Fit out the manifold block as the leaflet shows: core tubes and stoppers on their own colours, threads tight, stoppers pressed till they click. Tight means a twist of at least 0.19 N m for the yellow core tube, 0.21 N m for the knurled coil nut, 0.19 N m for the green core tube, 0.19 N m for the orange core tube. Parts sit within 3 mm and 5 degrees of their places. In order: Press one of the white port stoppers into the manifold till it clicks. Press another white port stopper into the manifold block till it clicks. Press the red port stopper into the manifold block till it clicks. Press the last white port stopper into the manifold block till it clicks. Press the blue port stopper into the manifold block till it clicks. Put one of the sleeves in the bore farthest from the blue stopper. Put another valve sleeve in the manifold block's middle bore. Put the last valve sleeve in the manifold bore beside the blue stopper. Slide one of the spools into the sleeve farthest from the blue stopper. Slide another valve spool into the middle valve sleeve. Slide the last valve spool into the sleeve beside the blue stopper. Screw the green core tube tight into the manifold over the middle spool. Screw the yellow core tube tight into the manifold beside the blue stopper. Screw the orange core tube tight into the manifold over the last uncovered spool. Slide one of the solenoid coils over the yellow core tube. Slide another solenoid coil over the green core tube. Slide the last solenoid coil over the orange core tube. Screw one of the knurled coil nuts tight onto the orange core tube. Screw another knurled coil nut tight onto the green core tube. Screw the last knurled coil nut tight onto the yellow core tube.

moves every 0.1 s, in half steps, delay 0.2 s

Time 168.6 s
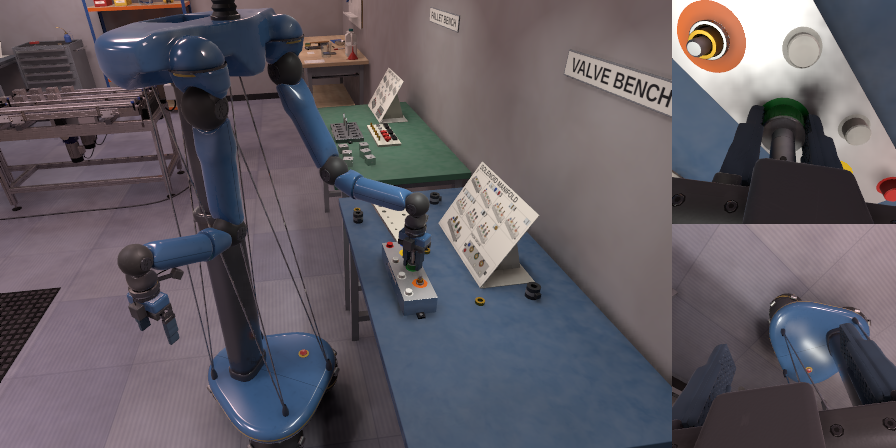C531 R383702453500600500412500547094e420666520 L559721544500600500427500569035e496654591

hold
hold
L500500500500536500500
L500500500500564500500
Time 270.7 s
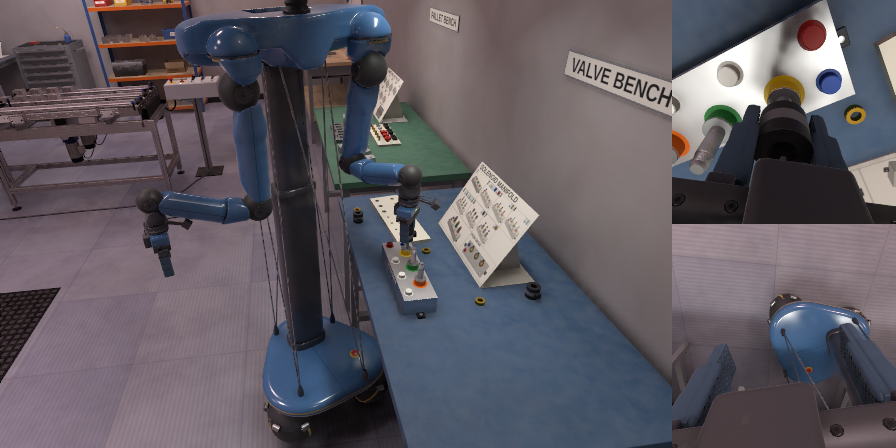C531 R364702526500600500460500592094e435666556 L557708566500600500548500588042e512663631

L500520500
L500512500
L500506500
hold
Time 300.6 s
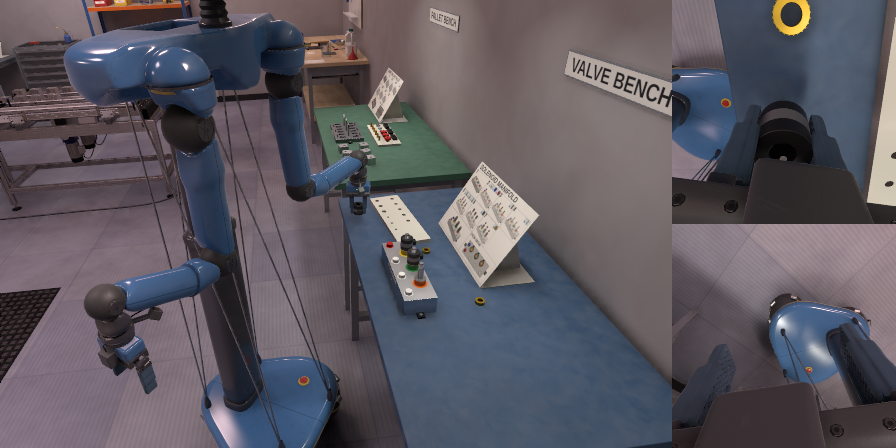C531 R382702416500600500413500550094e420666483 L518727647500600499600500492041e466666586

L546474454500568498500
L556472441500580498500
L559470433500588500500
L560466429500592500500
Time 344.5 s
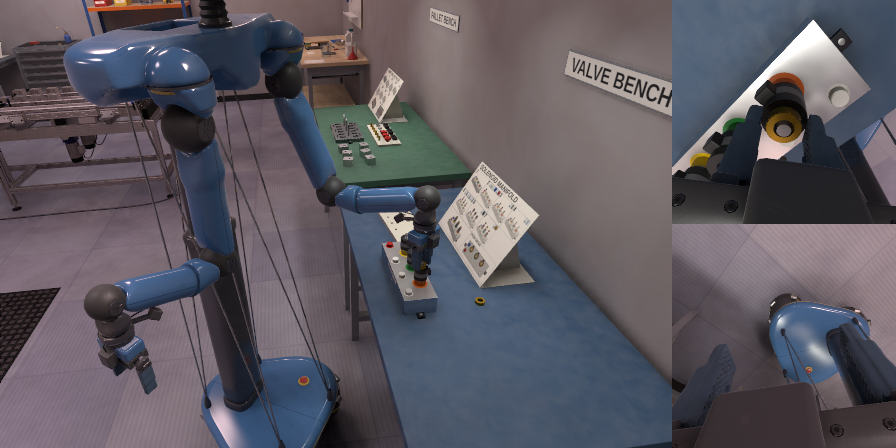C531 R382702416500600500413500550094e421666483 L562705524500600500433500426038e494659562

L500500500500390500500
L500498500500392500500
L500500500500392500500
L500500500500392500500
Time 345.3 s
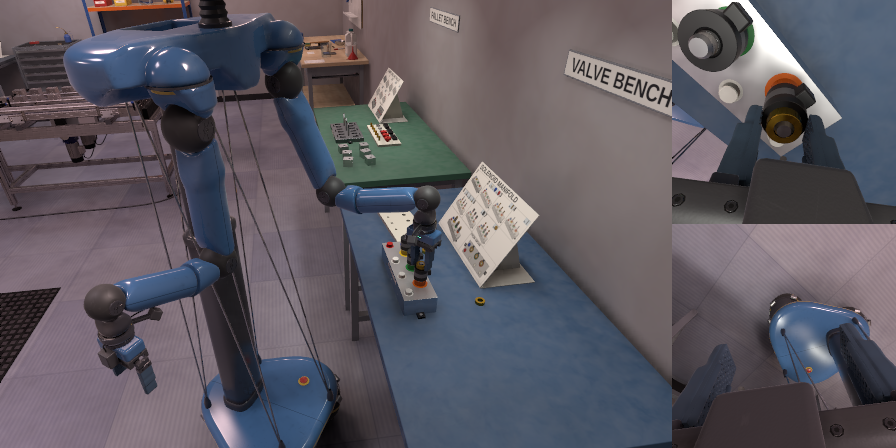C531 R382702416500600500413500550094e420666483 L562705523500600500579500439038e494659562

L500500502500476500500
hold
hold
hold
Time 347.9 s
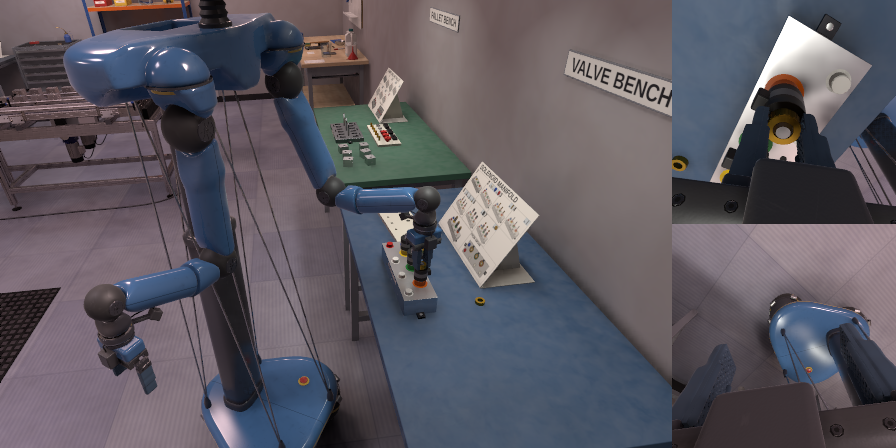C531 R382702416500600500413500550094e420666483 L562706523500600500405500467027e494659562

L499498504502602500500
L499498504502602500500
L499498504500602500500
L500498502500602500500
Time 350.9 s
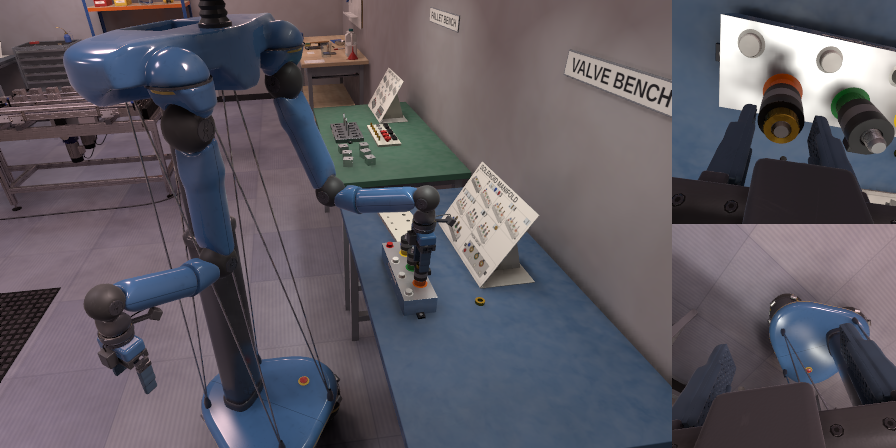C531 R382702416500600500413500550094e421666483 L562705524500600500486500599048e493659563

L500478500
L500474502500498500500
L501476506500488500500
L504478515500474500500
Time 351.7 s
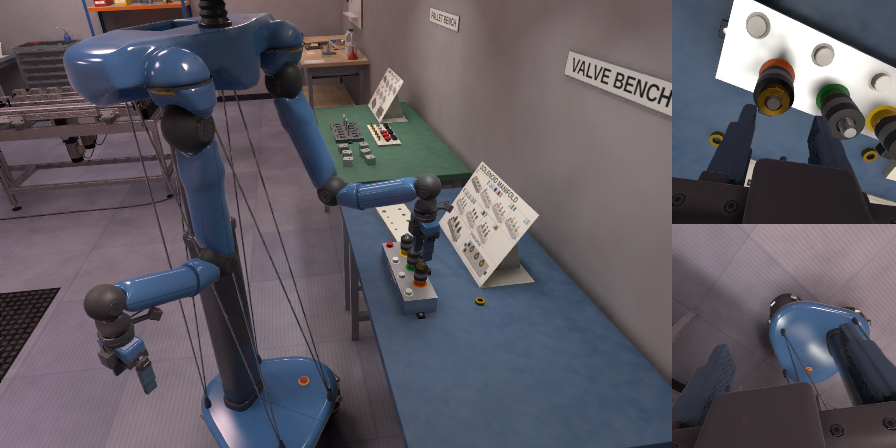C531 R382702416500600500413500550094e420666483 L563697528500600500460500592048e495658563

L512490548500408500500
L512494548500408500500
L512498546502410500500
L512500546502410500500
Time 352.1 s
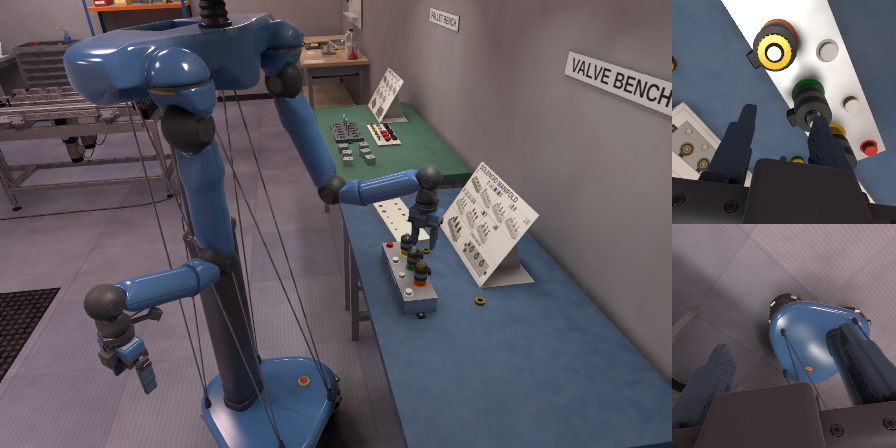C531 R382702416500600500413500550094e421666483 L566695538500600500412500547048e495659566

L512504548500408500500
L512510548500408500500
L512516546500410500500
L512522546500410500500
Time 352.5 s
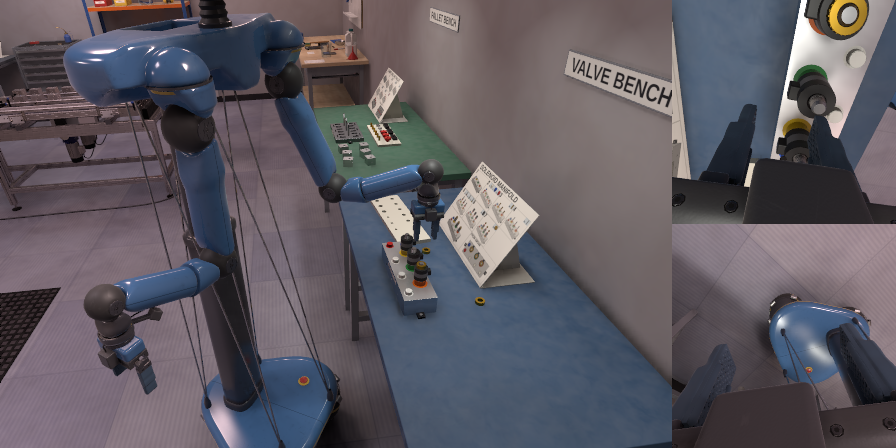C531 R382702416500600500413500550094e421666483 L569696548500600500402500479048e495659570

L510528548500410500500
L510534548500408500500
L512538546500408500500
L512542546500408500500
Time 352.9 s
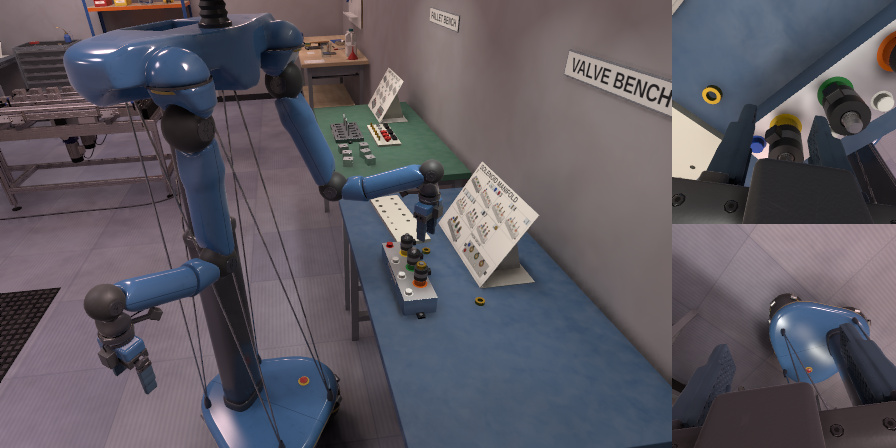C531 R382702416500600500413500550094e421666483 L571701559499600500439499421048e495660573

L512542548502410500500
L512544548502410500500
L512544546500410498500
L512544546500408498500
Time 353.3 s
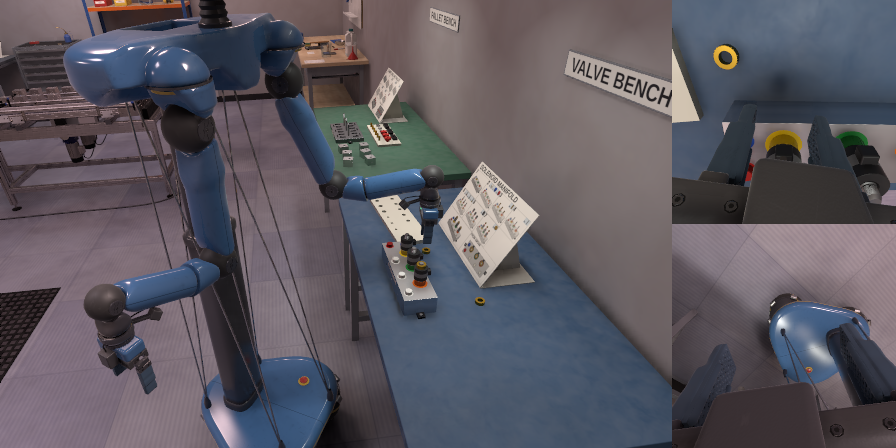C531 R382702416500600500413500550094e421666483 L574711569499600500504500400048e495660577

L512542548500408500500
L512540546500410500500
L511538542500418498500
L509534538500428498500
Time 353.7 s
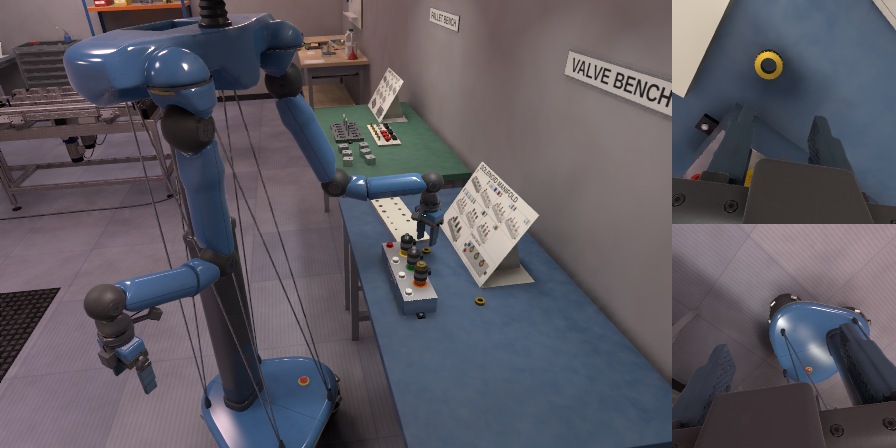C531 R382702416500600500413500550094e421666483 L577721580499600499568500427048e497659580

L506528529500446500500
L504520519500466500500
L501510508502484500500
hold
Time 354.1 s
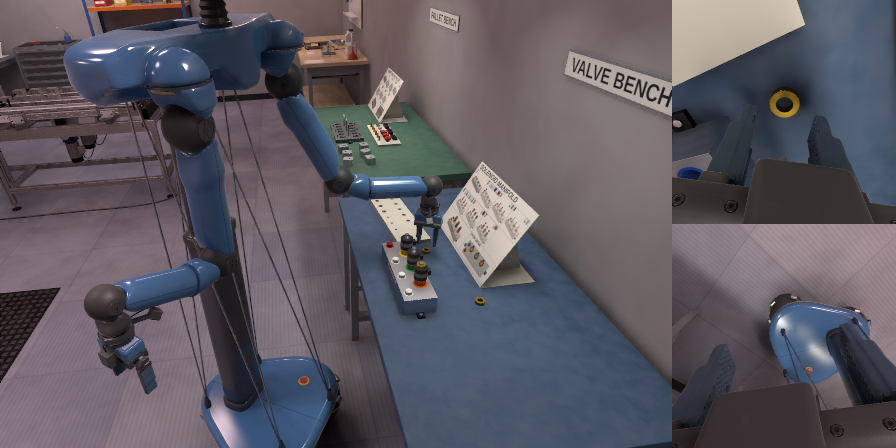C531 R382702416500600500413500550094e421666483 L579728587500600499594500467048e500658583

hold
hold
L500506498
L502516498
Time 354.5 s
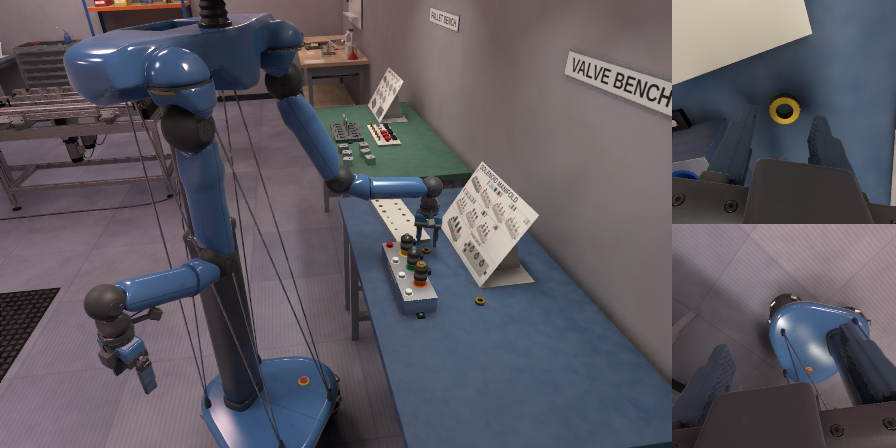C531 R382702416500600500413500550094e421666483 L579729587500600500596500471048e500658583

L502526498
L500532500
L498528500
L500518500
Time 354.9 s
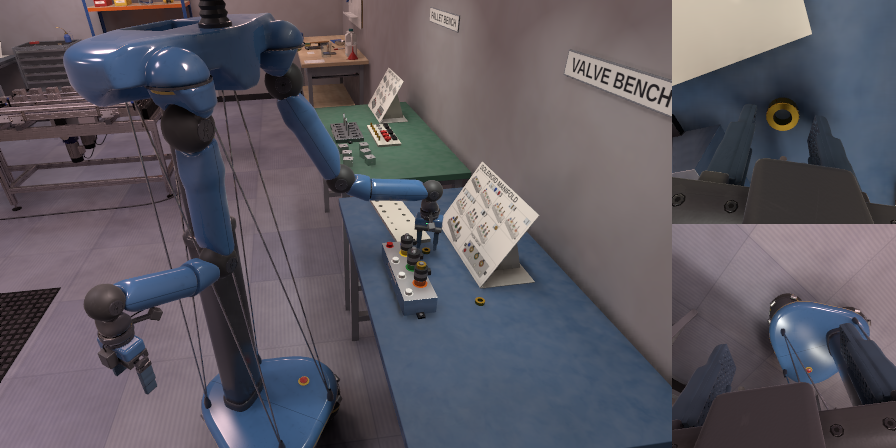C531 R382702416500600500413500550094e421666483 L579733587500600500596500471048e501657583

L500508500
hold
hold
L500500500500500500460
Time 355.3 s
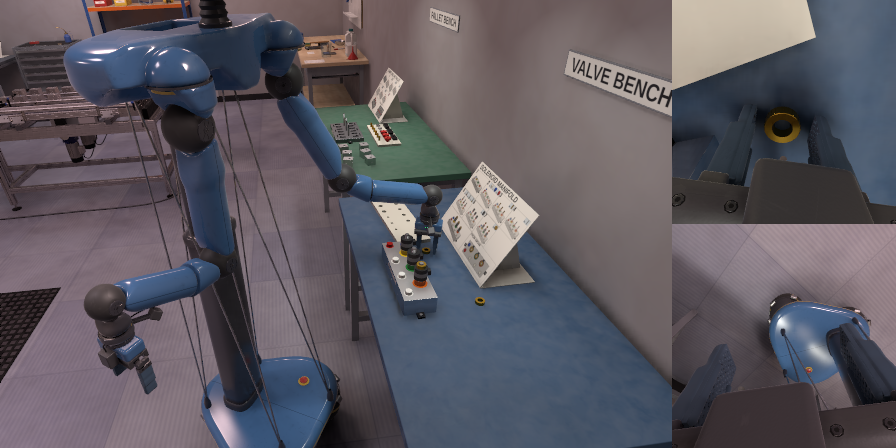C531 R382702416500600500413500550094e421666483 L579737587500600500596500471048e502657583

L500500500500500500460
L500500500500500500460
hold
L500498500500500500460
L500498500500500500471
hold
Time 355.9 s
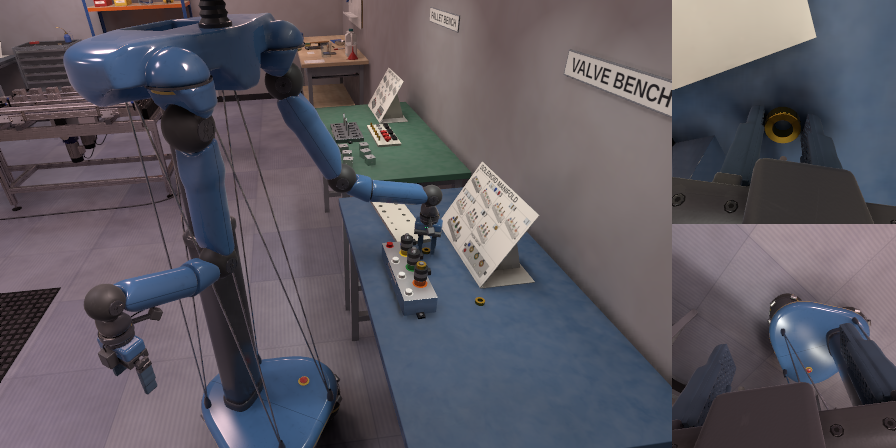C531 R382702416500600500413500550094e420666483 L579737587500600500596500471029e502657583

hold
L500490500
L500474500
L498460500
L498452500
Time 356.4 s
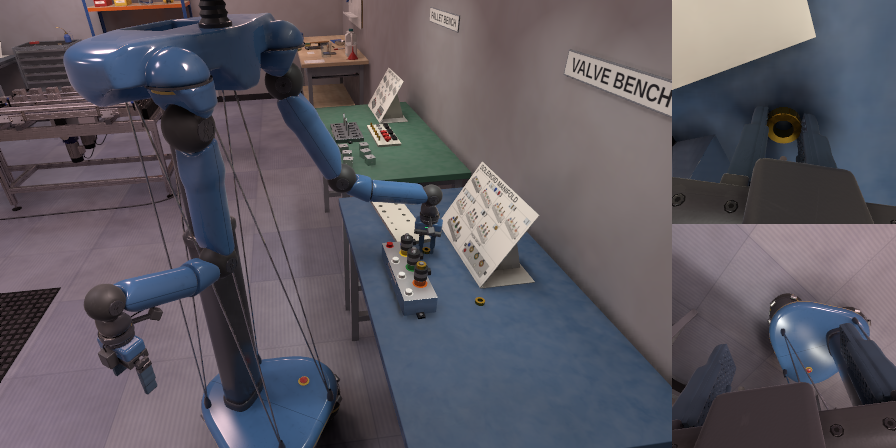C531 R382702416500600500413500550094e420666483 L579736587500600500596500471029e502657583

L498462500
L500482500
hold
hold
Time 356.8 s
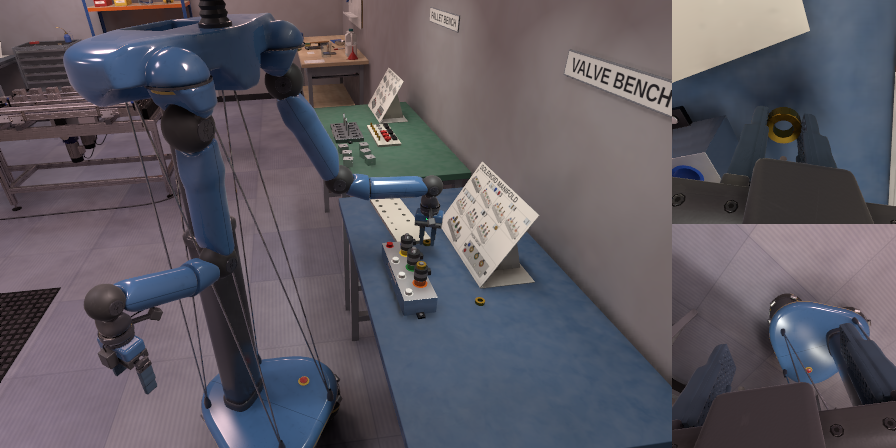C531 R382702416500600500413500550094e420666483 L579727587500600500596500471029e500658583

hold
hold
L495476491500492498500
L491450479500480498500
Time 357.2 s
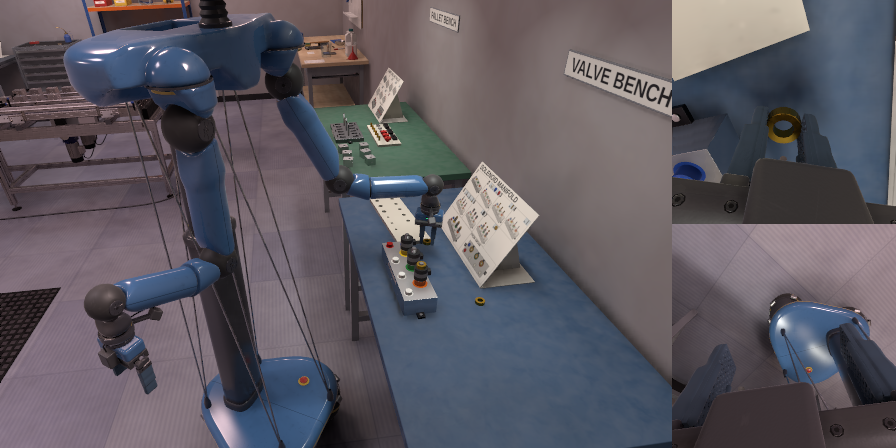C531 R382702416500600500413500550094e420666483 L579727587500600500596500471029e500658583

L481430461500466500500
L475418446500454502500
L470416436498444502500
L467424427498438502500
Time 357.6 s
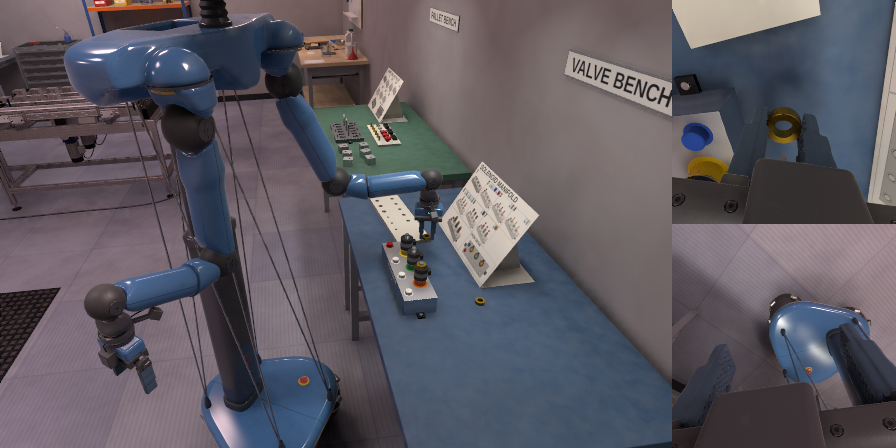C531 R382702416500600500413500550094e421666483 L577717582501600500599499486029e496659581

L465442425500436502500
L465464427500434502500
L465482425500434500500
L467492425500436500500
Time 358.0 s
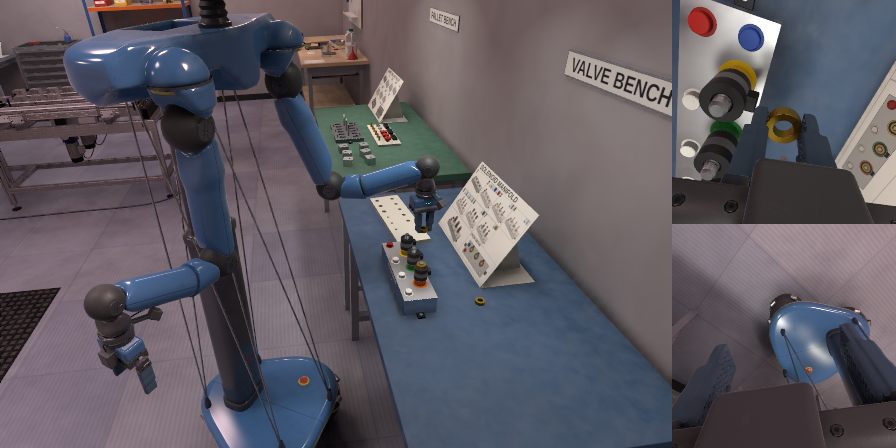C531 R382702416500600500413500550094e420666483 L570701567501600500595499531029e492661577

L468502433498442500500
L473508442498448502500
L481510457500462502500
L487510472500476500500
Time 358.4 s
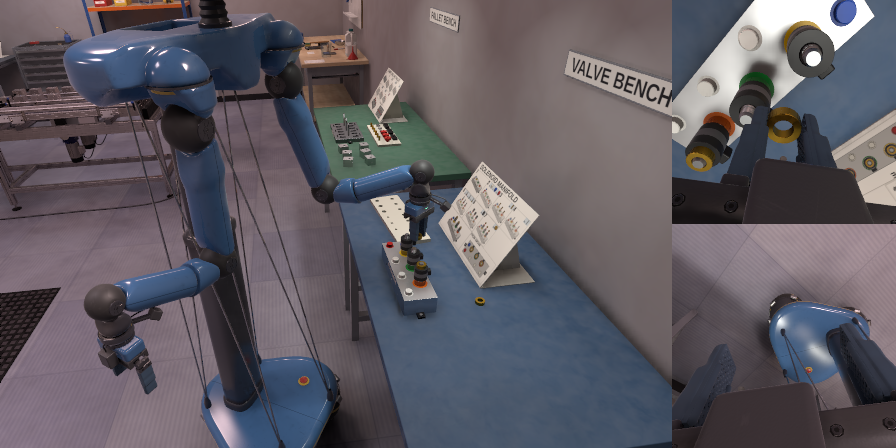C531 R382702416500600500413500550094e421666483 L562699551501600500570499571029e488662573

L494508487498488500500
hold
L500500502500500500500
hold
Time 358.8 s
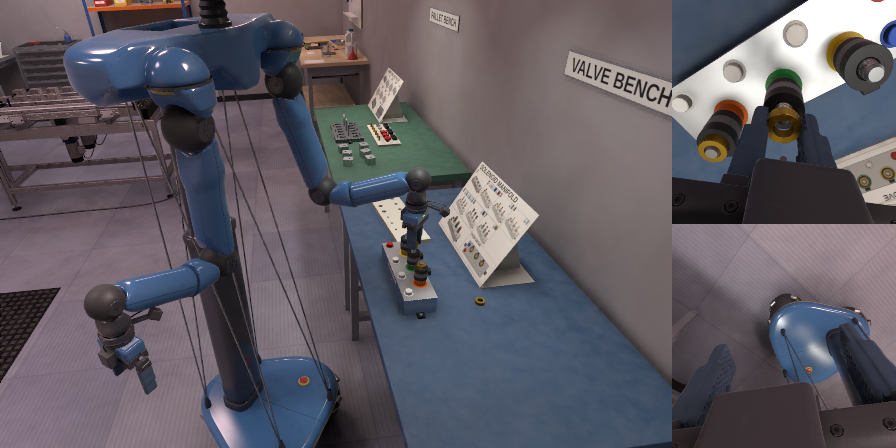C531 R382702416500600500413500550094e420666483 L559701544500600500554500584029e487662571

hold
L500500498
L500502498500498500500
L502508500
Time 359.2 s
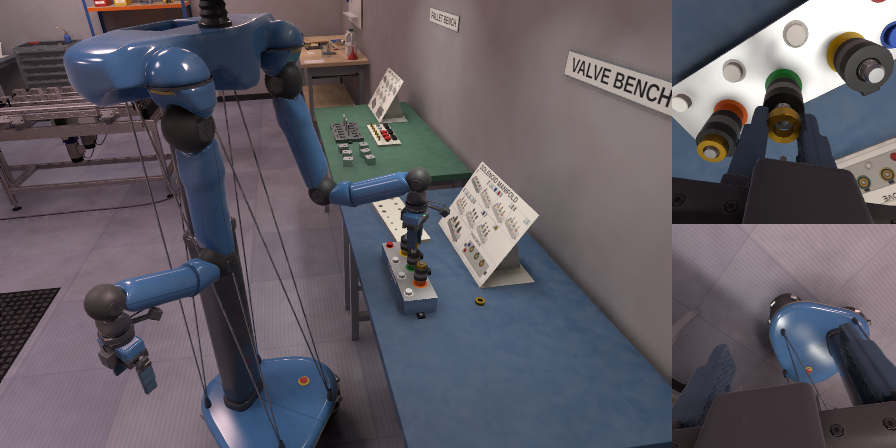C531 R382702416500600500413500550094e420666483 L559701545500600500554500584029e487662571

L500514500
L500514500
L500510500
L500508502
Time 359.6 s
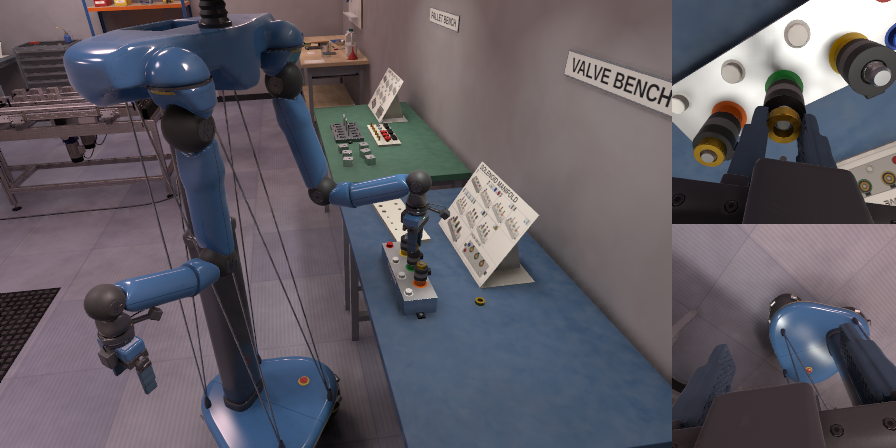C531 R382702416500600500413500550094e421666483 L560703544500600500553500585029e487662571

L500508500500508500500
L500504500500544500500
L500502500500582500500
L500502500500598500500
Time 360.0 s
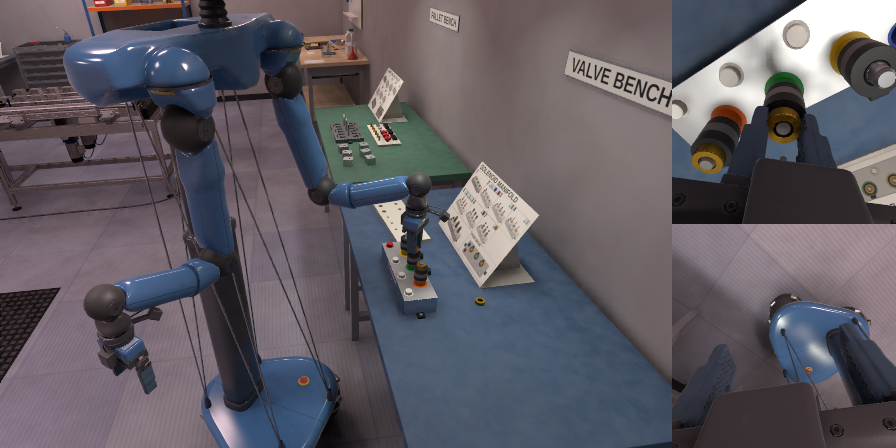C531 R382702416500600500413500550094e421666483 L560705544500600500559500581029e486662572

L500502500500602500500
L500502500500604500500
L500502500500604500500
L500502500500602500500
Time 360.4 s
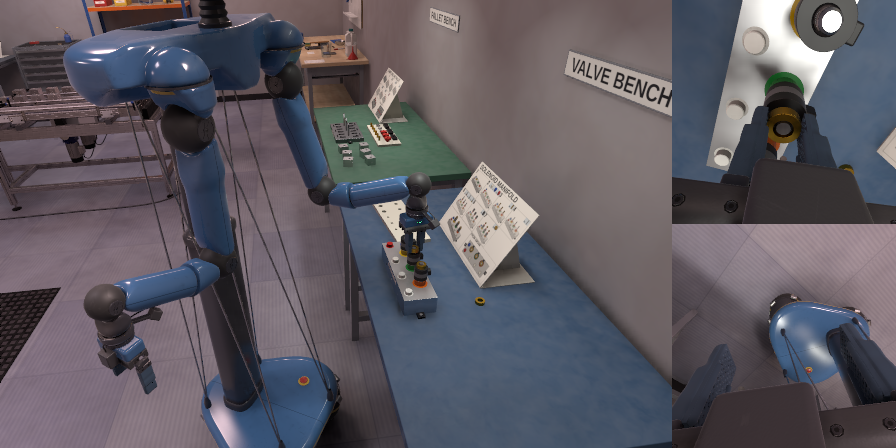C531 R382702416500600500413500550094e420666483 L560705544500600500598500520029e486662571

L500502500500602500500
L500502500500604500500
L500502500500604500500
L500502500500604500500
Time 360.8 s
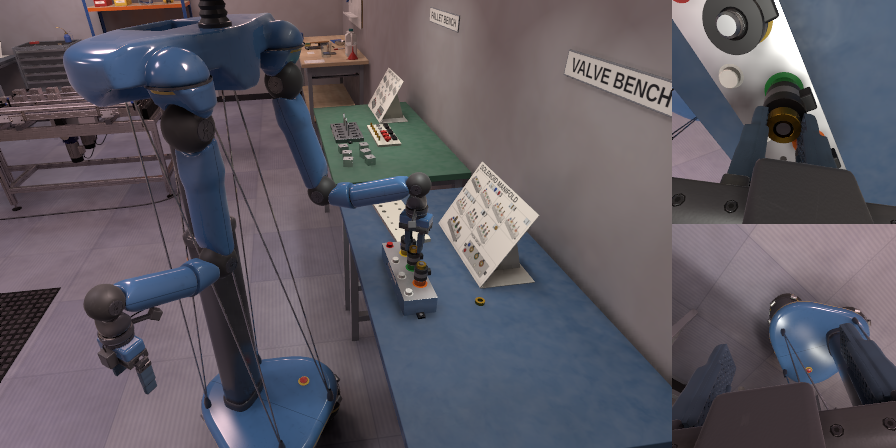C531 R382702416500600500413500550094e420666483 L560705544500600500584500445029e486662572

L500502500500604500500
L500502500500602500500
L500502500500602500500
L500502500500604500500
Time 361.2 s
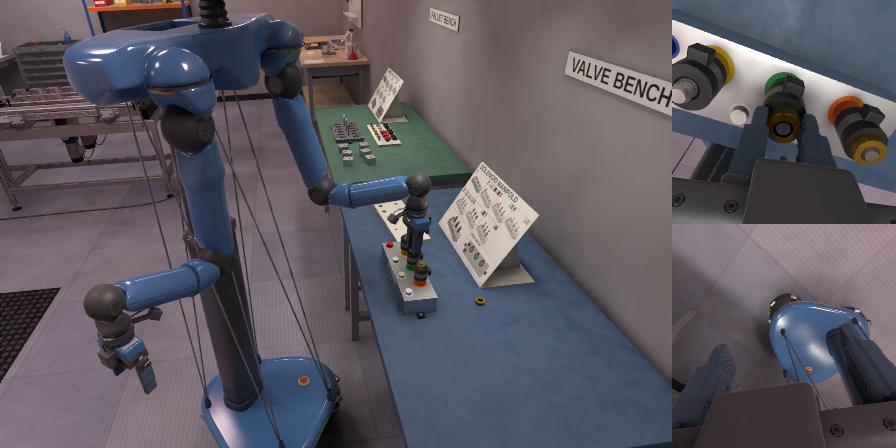C531 R382702416500600500413500550094e420666483 L559705544500600500520500402029e486662571

L500502500500604500500
L500502500500604500500
L500502500500602500500
L500502500500602500500
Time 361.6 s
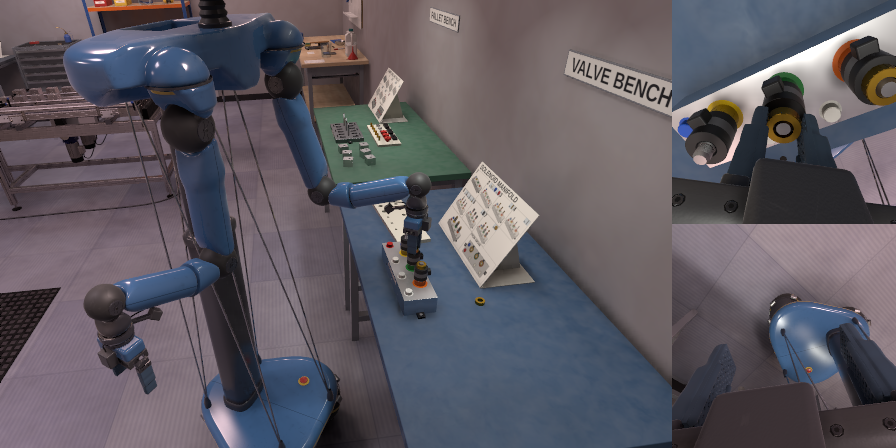C531 R382702416500600500413500550094e420666483 L560705545500600500445500416029e486662571

L500502500500604500500
L500502500500604500500
L500502500500604500500
L500502500500604500500
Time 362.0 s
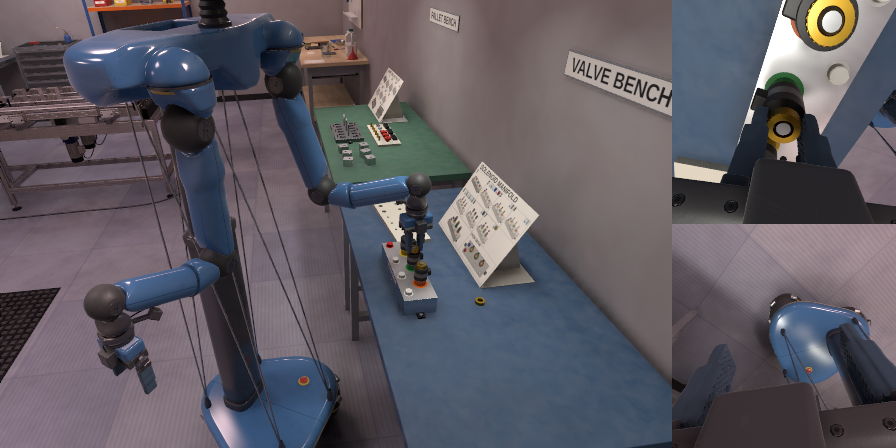C531 R382702416500600500413500550094e420666483 L560705545500600500402500480029e486662571

L500500500500602500500
L500500500500602500500
L500500500500604500500
L500500500500602500500
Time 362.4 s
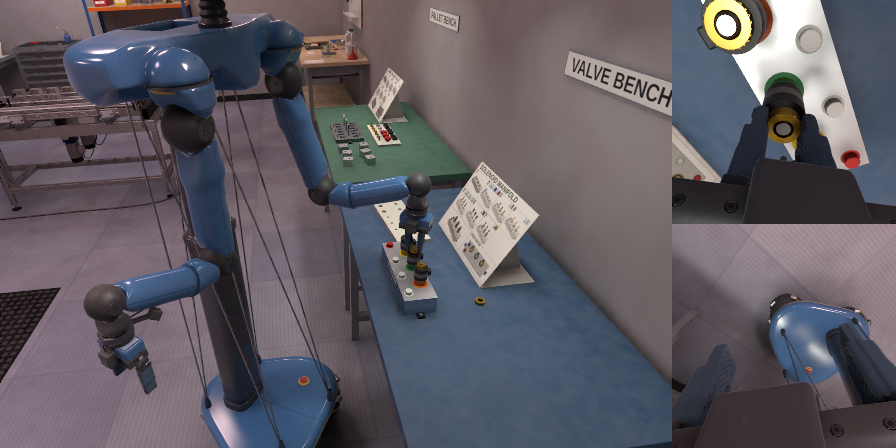C531 R382702416500600500413500550094e421666483 L560705545500600500416500555029e486662571

L500500500500602500500
L500500500500602500500
L500500500500596500500
L500500500500558500500
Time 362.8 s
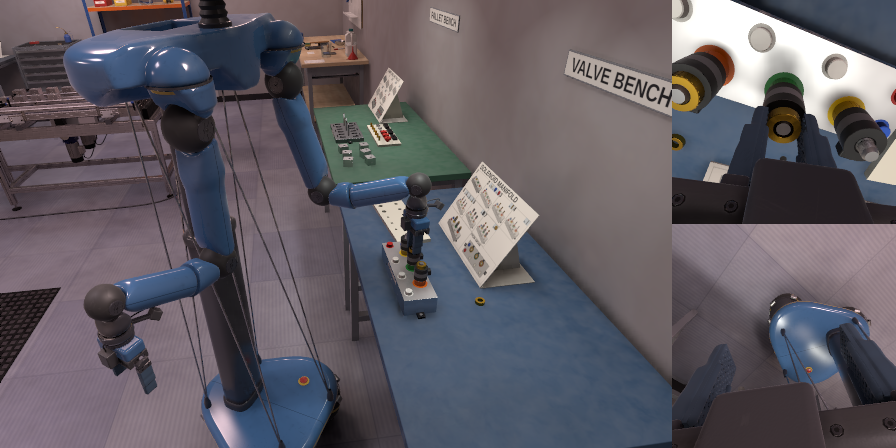C531 R382702416500600500413500550094e421666483 L560705544500600500480500598029e486662571

L500500500500520500500
hold
hold
L500500500500500500515
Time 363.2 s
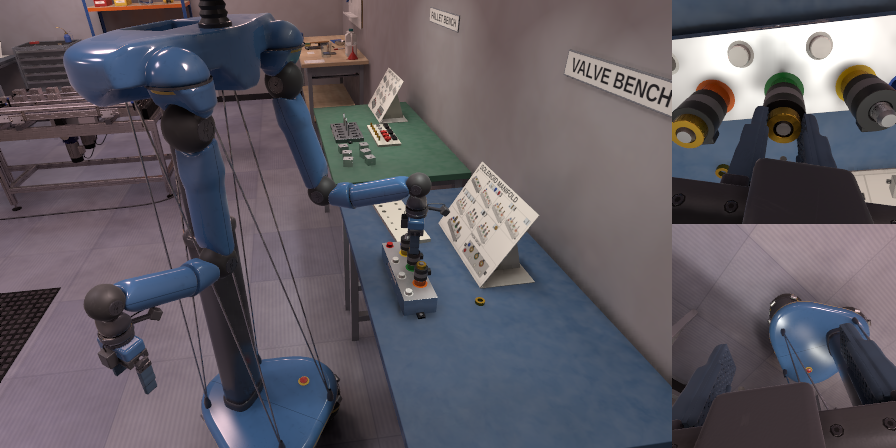C531 R382702416500600500413500550094e421666483 L560705544500600500516500599029e486662571

L500500500500500500509
hold
hold
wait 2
L500500500500492500500
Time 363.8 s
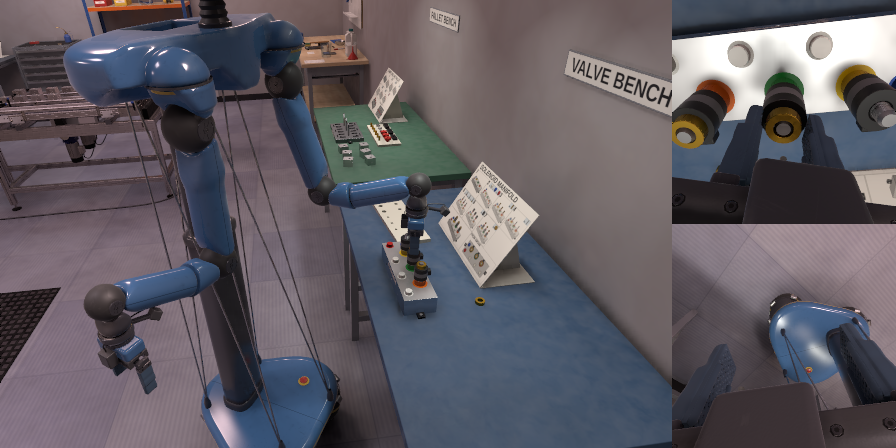C531 R382702416500600500413500550094e420666483 L560705544500600500516500599038e486662571

L500500500500454500500
L500500500500414500500
L500500502500396500500
L500500502500392500500
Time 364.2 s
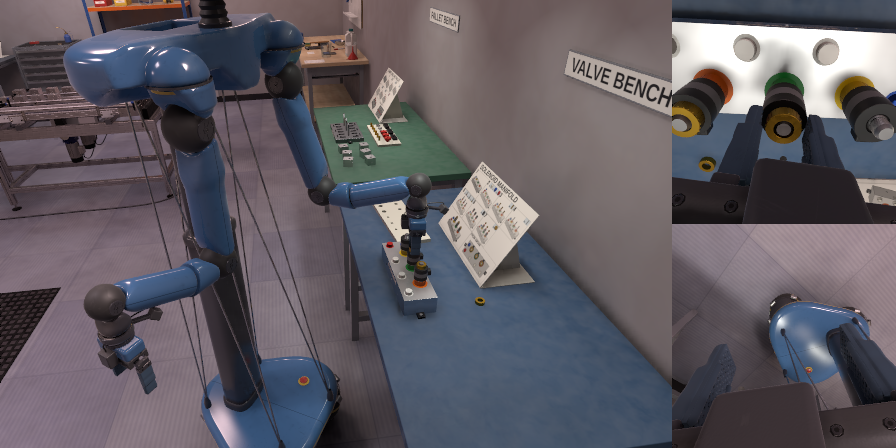C531 R382702416500600500413500550094e421666483 L560705544500600500492500600038e486662571

L500500500500392500500
L500498500500394500500
L500498500500394500500
L500500500500392500500
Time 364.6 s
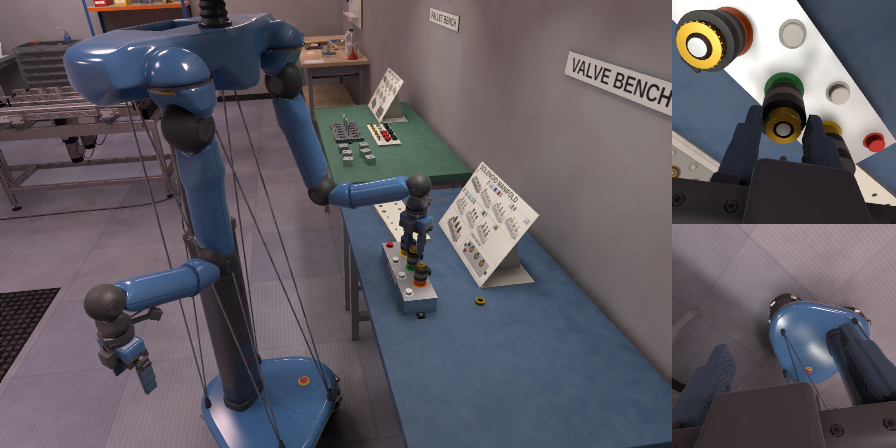C531 R382702416500600500413500550094e421666483 L560705545500600500422500562038e486662572

L500500500502392500500
L498500500500392500500
L498500500500392500500
L500500500500394500500
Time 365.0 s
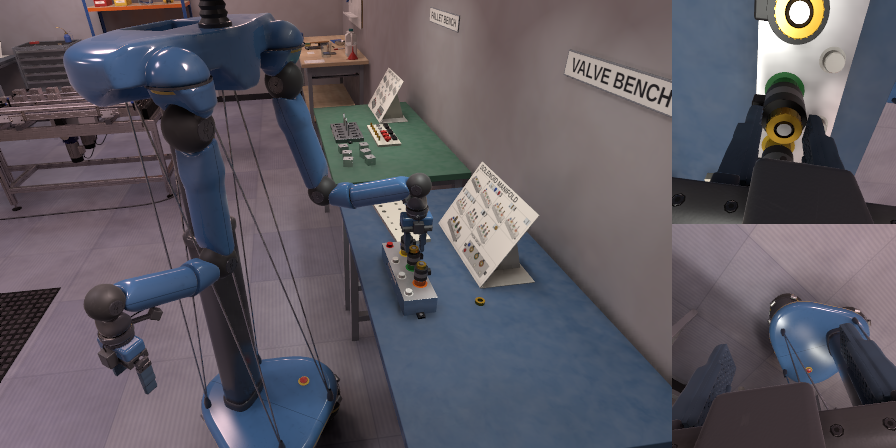C531 R382702416500600500413500550094e421666483 L560705545500600500401500484038e486662571

L500498500500394500500
L500500500500392500500
L500500500500392500500
L500500500500392500500
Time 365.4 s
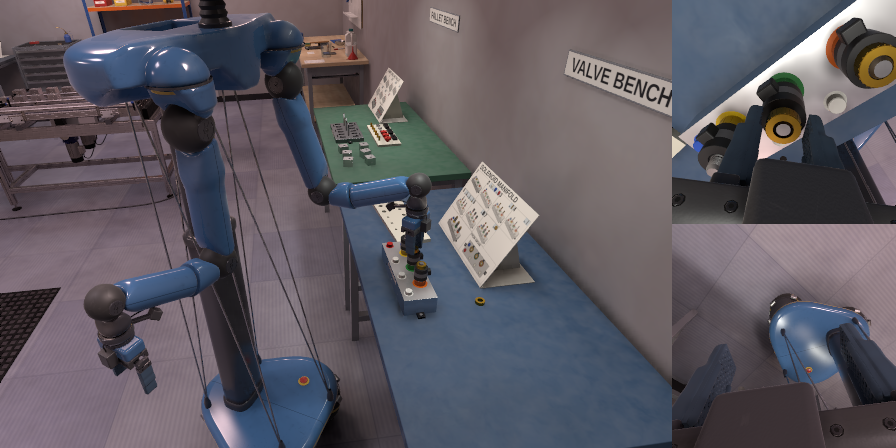C531 R382702416500600500413500550094e420666483 L560705545500600500444500417038e486662571

L500498500500392500500
L500498500500394500500
L500500500498394500500
L500500500498392500500
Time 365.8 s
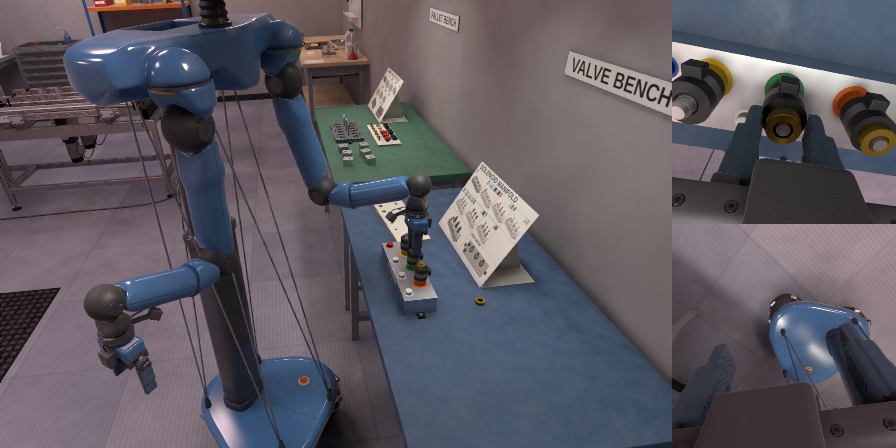C531 R382702416500600500413500550094e420666483 L560705544500600500523500403038e486662571

L500500500500392500500
L500500500500392500500
L500500500500394500500
L500500500500394500500
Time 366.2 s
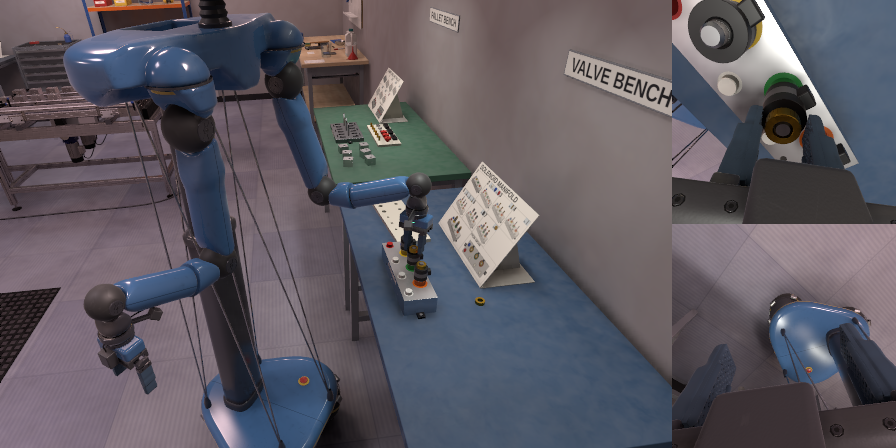C531 R382702416500600500413500550094e421666483 L560705544500600499587500451038e486662572

L500498500500392500500
L500498500500396500500
L500500500500422500500
L500500500500452500500
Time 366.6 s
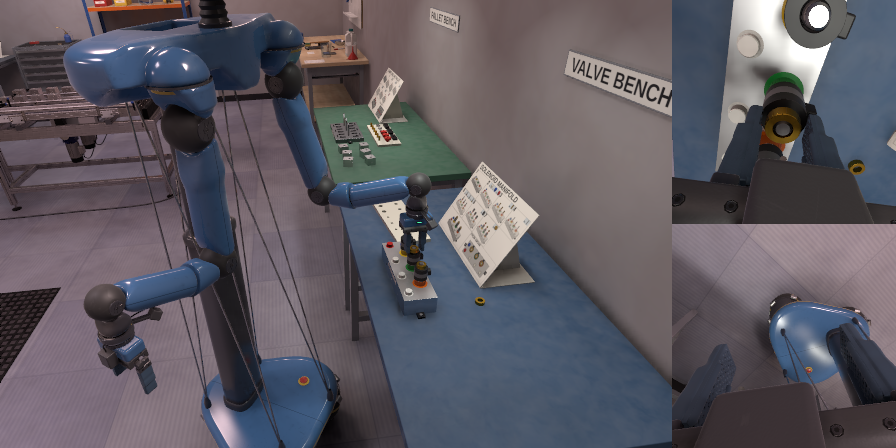C531 R382702416500600500413500550094e420666483 L560705544500600499595500530038e486662572

L500498500500476500500
hold
hold
hold
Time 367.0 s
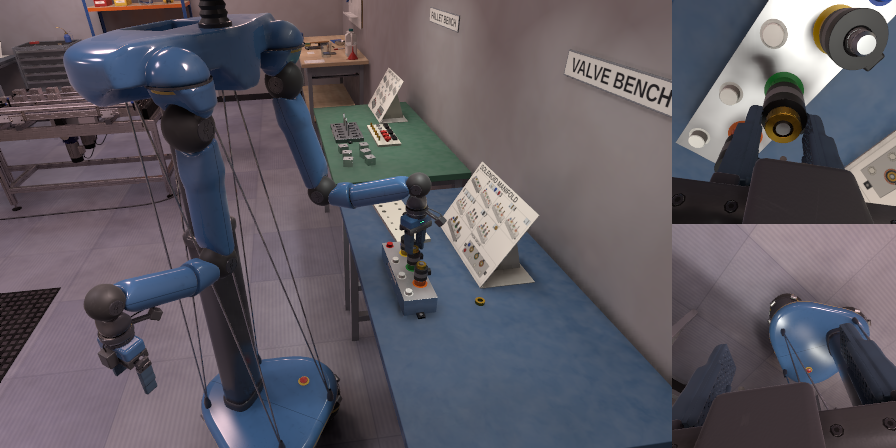C531 R382702416500600500413500550094e420666483 L560705544500600500581500559038e486662572

L500500502500500500462
hold
hold
hold
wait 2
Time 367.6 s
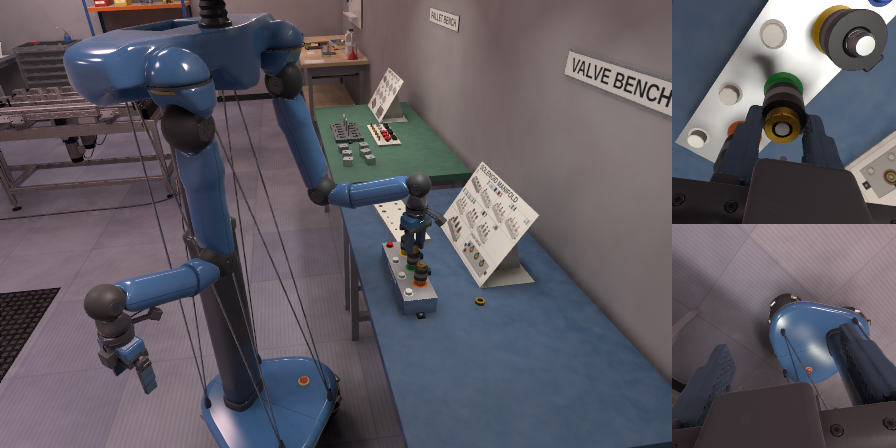C531 R382702416500600500413500550094e420666483 L560705545500600500581500559032e486662572

L500500500500524500500
L500500500500566500500
L500500500500594500500
L500500500500602500500
